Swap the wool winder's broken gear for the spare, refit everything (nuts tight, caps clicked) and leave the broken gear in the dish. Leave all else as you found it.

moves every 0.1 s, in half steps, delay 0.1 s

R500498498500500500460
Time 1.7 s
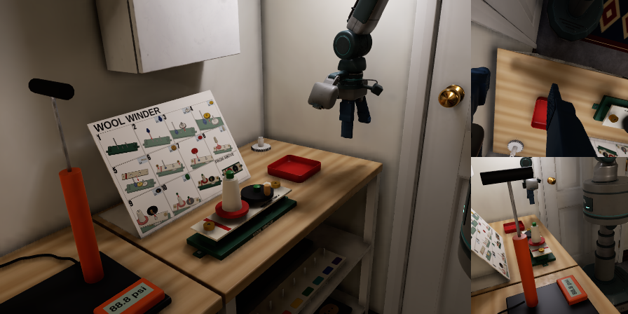C522 R574597515500600499431500428090e605454471

R495494489500500500460
R489490476500500500460
R477482455500500500460
R464476433500498500474
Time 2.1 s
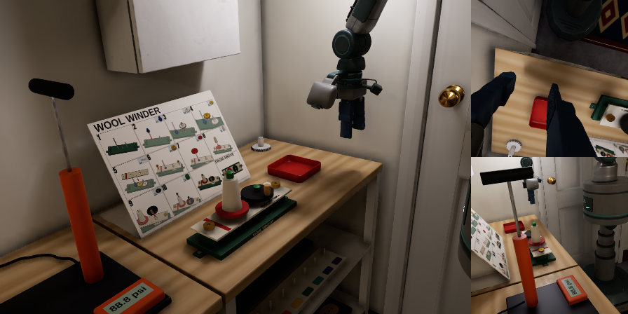C522 R572596512500600499431500428050e605453469

R454470414
R447466405500498500500
R445464401500498500500
R445466401500496502500
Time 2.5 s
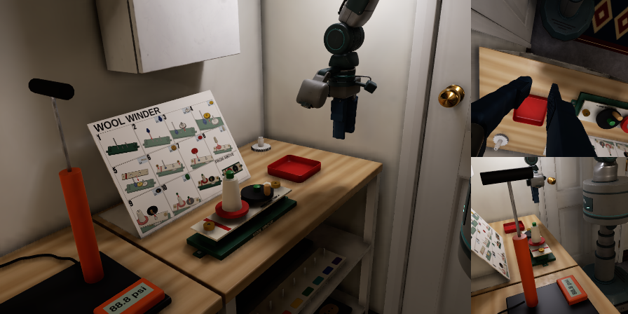C522 R562590495501600500431500427032e602448459

R445466401
R445464401
R445464401498498500500
R445464401498496500500
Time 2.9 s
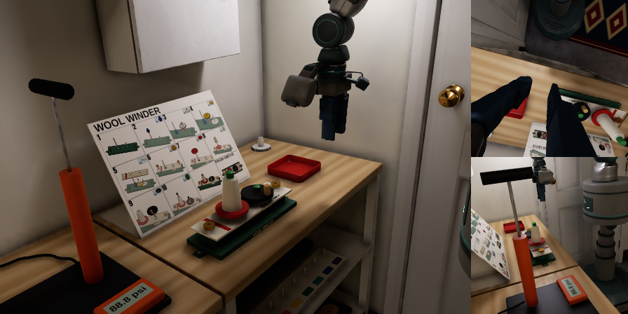C522 R551584476500600501432501426032e599443445

R445466401498496502500
R445466401
R449466405498498502500
R452468412
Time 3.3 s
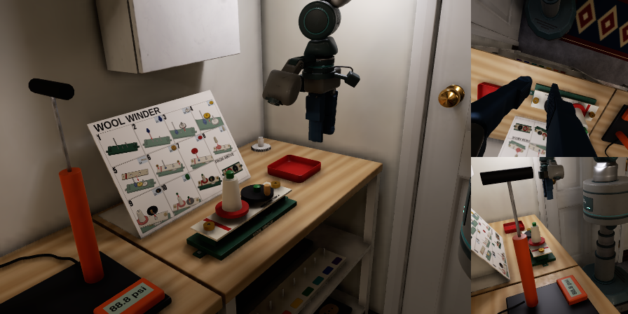C522 R539577456500600501434501425032e597440433

R460474429
R474482451498498500500
R485488474
hold
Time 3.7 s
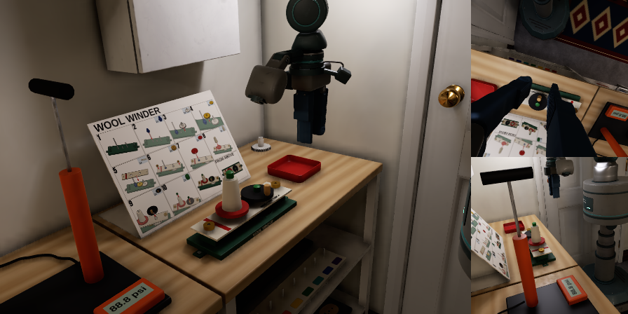C522 R532573443501600501435501424032e596439426

R502496498
R504498500500500502500
hold
hold
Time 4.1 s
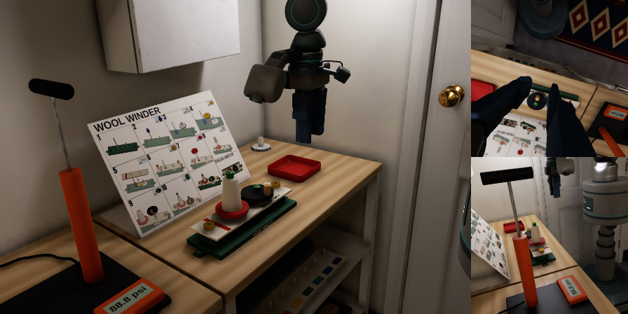C522 R531572442500600500435500424032e596439425

hold
hold
R504496500
R506494501
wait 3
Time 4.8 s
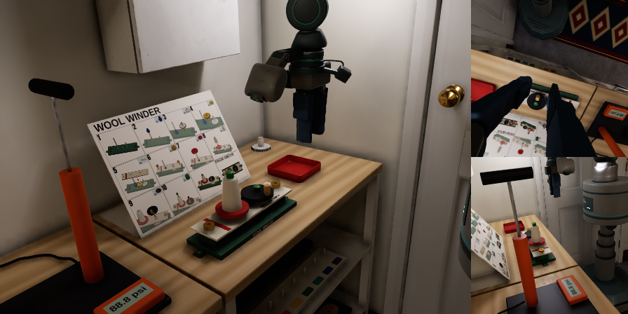C522 R532572442500600500435500424032e597439425

B501500500
B510501500
B525502500
B540502499
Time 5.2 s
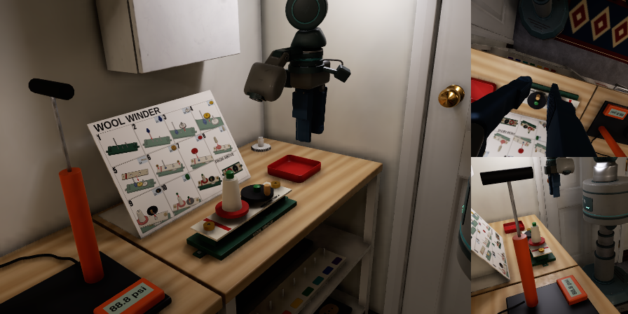C522 R531572443500600501435500424032e596439426

B550503499
B553503499
B549503499
B539502500
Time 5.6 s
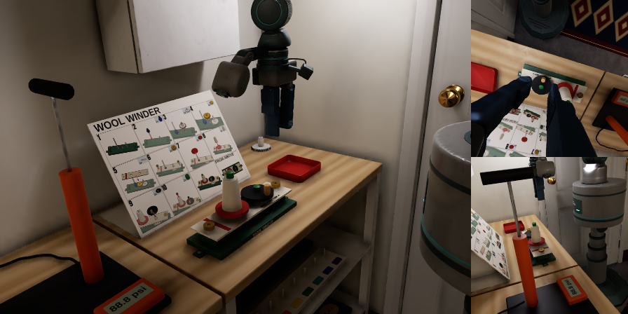C522 R514572457500600500435500424032e581439438

B523502500
hold
hold
hold
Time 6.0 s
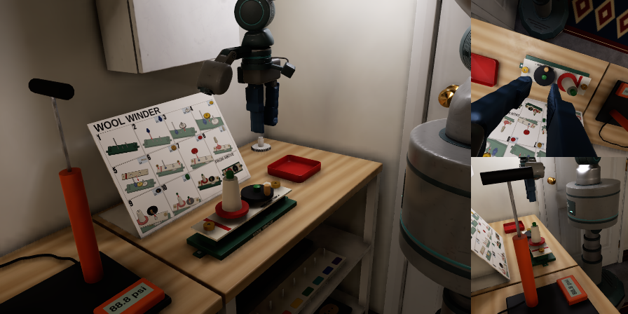C522 R509572462500600500435500424032e574439445

hold
hold
hold
hold
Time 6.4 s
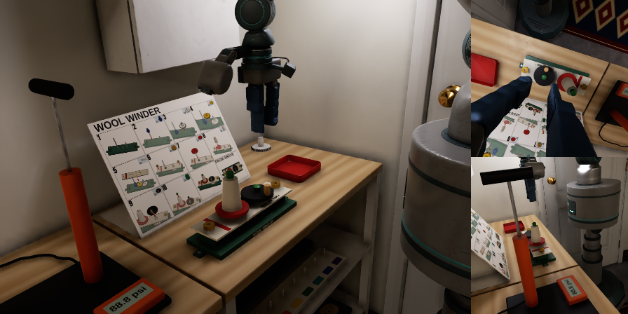C522 R509572462500600500435500424032e574439445

hold
R502506500e496510502
R502520500e496524502
R502536500e496538502
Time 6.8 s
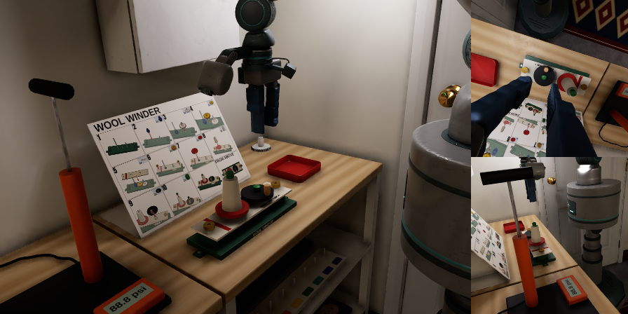C522 R509573462500600500435500424032e574439445

R504546500e494546501
R504550500e494548503
R504548500e494548503
R502542500e496546502
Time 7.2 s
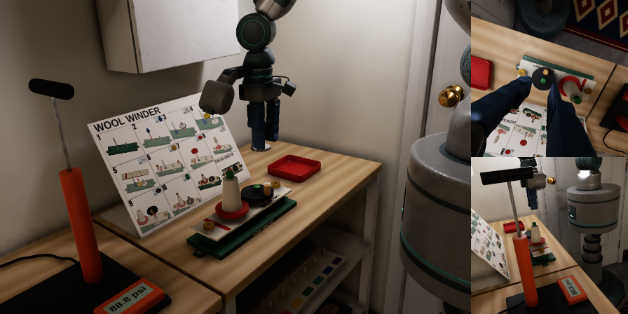C522 R509583462500600500435500424032e573448445

R502538500e498544500
R502538500e498544502
R504538500e500544500
R504542500e498546502
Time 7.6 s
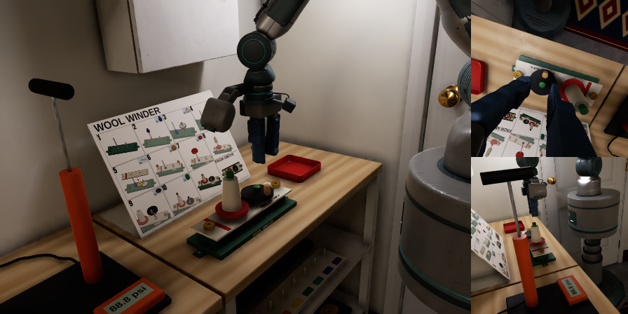C522 R509592462500600500435500424032e572457446

R502540498e498546500
R502534498e502544500
R502520500e506534499
R504508500
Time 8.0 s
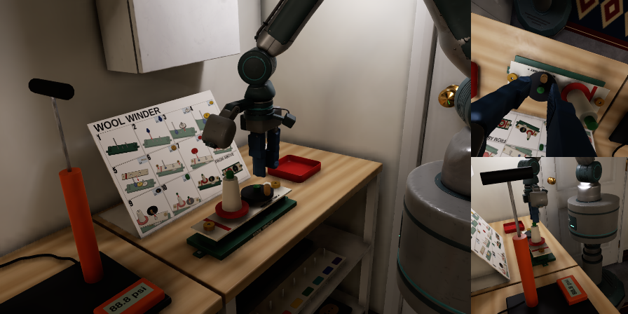C522 R509600462500600500435500424032e573466445

hold
R502498500
hold
hold
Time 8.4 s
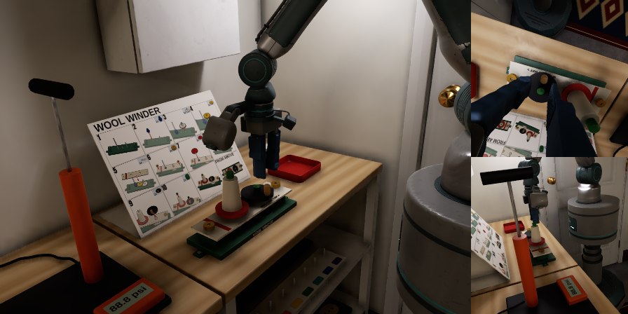C522 R509601462500600500435500424032e574468445

R495500509
R486504518498502502500
R481516526496502503500
R481526524496502503500
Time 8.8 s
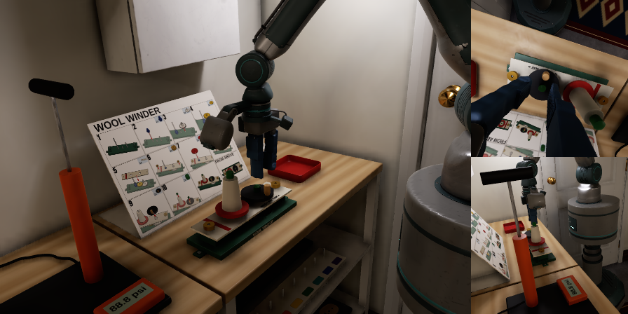C522 R507602465499600499434499425032e572469446

R490526515
R498516504498500502500
R502506500500500502500
R504500500
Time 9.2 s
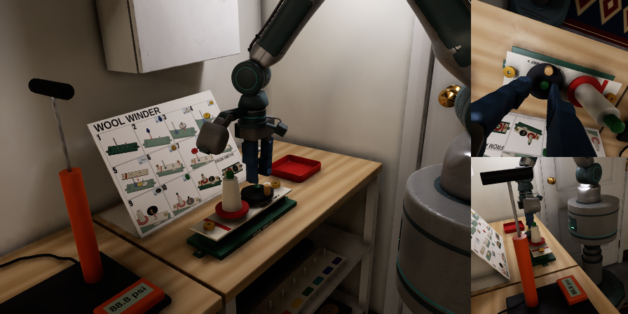C522 R504606467498600497434497425032e568472450

hold
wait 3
R502500498
R502504498
R502508498
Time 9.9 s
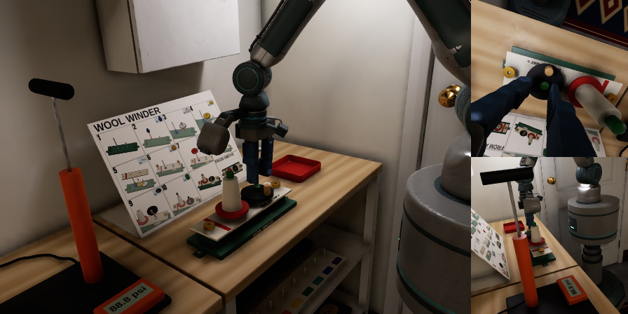C522 R504607467498600497434497425032e568472450

R502508500
R502510500
R502510500
R502510498
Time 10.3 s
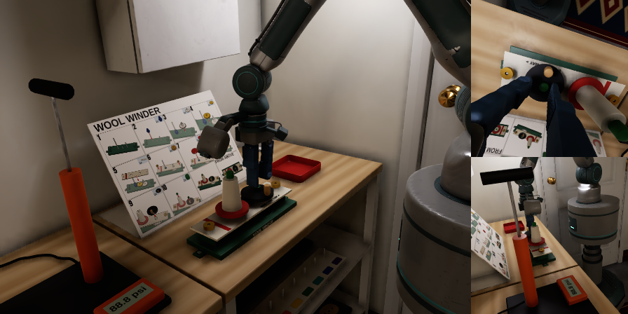C522 R504609467498600497434497425032e566473450

R502510498
R502510500
R502510500
R502508500
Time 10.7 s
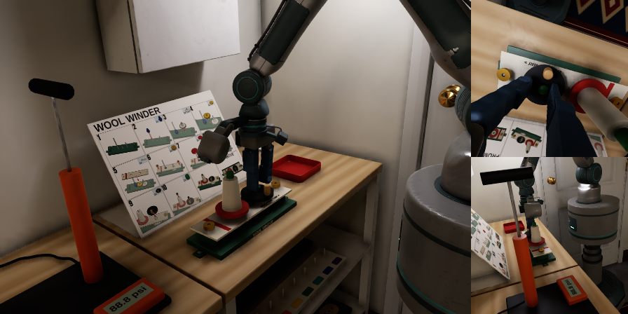C522 R504612467498600497434497425032e565474450

R504506500
R504502500
R502500500
R502502500
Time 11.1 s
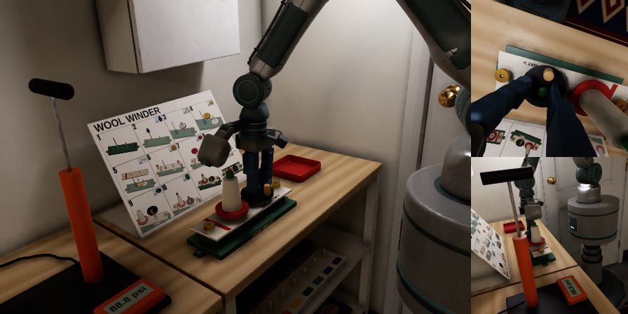C522 R504613467498600497434497425032e564475451

hold
R504502500
hold
R502500498
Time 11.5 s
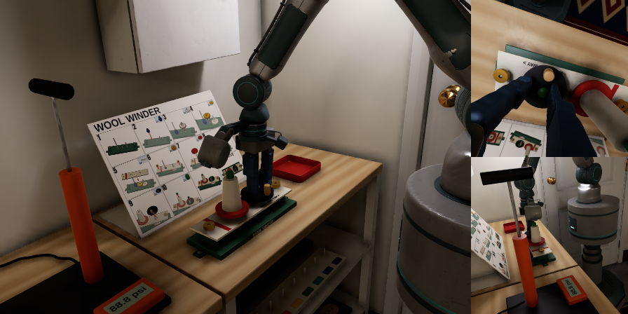C522 R504614467498600498434497425032e563475451

R502502498
R502504500
R502498500
hold
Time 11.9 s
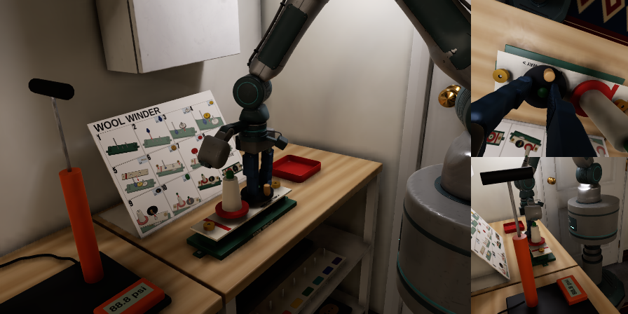C522 R504614467498600498434497425032e563475451

hold
hold
hold
hold
R506500503
